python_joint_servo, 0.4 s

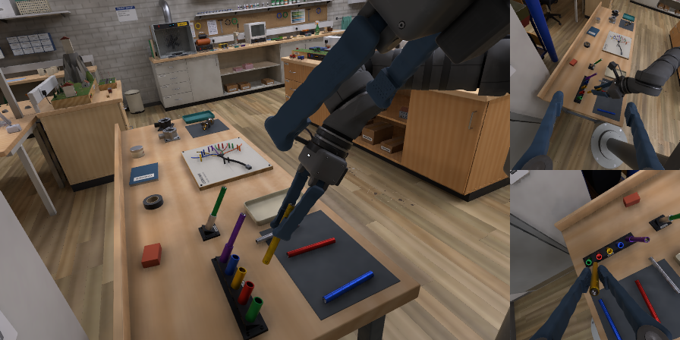R joints 89 20 -87 115 -146 89 53, 512 83 174, 46 34 -82, 37 -91 -17, 12. L joints 87 60 -34 129 -115 115 -6, 418 197 429, 50 -47 -73, -65 -76 4, 124. Camera 405 497 524, 29 -83 -47, -96 -28 -10
right.servo_j([1.561, 0.347, -1.527, 2.006, -2.553, 1.548, 0.933])
right.gripper.move(0.012)
left.servo_j([1.523, 1.052, -0.596, 2.246, -2.001, 2.002, -0.101])
left.gripper.move(0.124)

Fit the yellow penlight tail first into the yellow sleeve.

right.servo_j([1.491, 0.419, -1.533, 1.907, -2.529, 1.427, 0.825])
right.gripper.move(0.000)
left.servo_j([1.524, 1.052, -0.597, 2.246, -2.002, 2.003, -0.101])
